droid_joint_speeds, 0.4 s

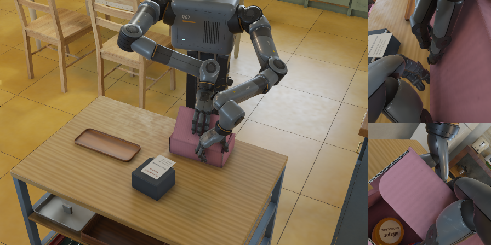R joints 86 27 -91 104 41 -80 102, 549 116 121, 10 -3 -99, 99 4 10, 96, tips 17 -9 123, 29 109 122, 6 107 124, -18 104 121. L joints 58 39 -44 69 84 -84 -39, 641 172 72, -20 21 -96, -26 93 26, 74, tips 16 2 123, 27 -89 125, 6 -88 125, -16 -84 121. Torso joints 682. Base. Camera 2045 381 1278, -78 -18 -60, -24 97 2

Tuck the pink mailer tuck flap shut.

[0.05, 0.07, 0.09, 0.23, 0.04, -0.17, 0.06, 0.00, 0.000, -0.010, -0.002, 0.000, -0.013, 0.008, 0.000, 0.000, 0.000, 0.000, 0.000, 0.000, 0.00, 0.00, 0.00, 0.00, 0.00, 0.00, 0.00, 0.38, 0.002, -0.016, 0.001, 0.000, 0.009, 0.000, 0.000, 0.004, 0.000, 0.000, 0.000, 0.000, 0.001, 0.000, 0.000, 0.000]
